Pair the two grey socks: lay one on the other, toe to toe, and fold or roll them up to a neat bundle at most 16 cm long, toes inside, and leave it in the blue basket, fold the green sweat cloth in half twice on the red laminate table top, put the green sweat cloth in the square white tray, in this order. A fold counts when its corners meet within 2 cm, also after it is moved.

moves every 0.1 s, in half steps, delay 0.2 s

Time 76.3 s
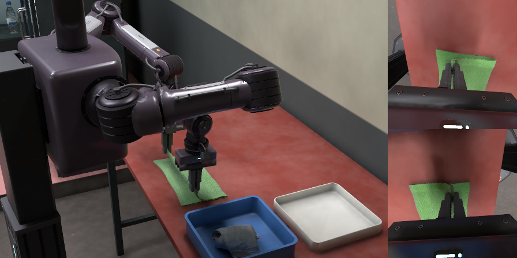C527 R495712563495600498408494462004e532609507 L472712619495600498593506537004e422609658

R489524483 L486522491
R479544476497500503500 L478542484501498503500
R482546479494500511500 L481544487498498512500
R489536488492500518510 L487534494493500519510
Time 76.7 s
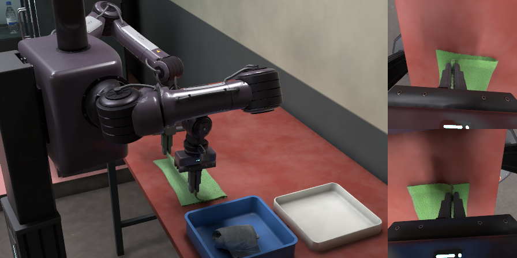C527 R494715561494600498408494462004e532613507 L470715617495600498592506538004e423611658

R493518491 L489518496495500515500
R489506490496500505524 L485506495500500506524
R483506488 L479504495
R485506488499500502521 L479502495499500502538
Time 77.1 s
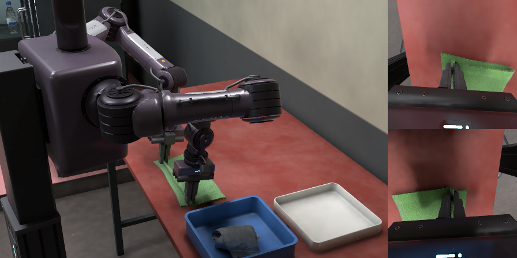C527 R491720559486599495408485463008e532616507 L468720616486599494591515538004e427614657

R484506490 L484504497
R488506492498500499515 L487504495499500502525
R484506490 L485504495
R488506492497500501504 L485506495501498503504
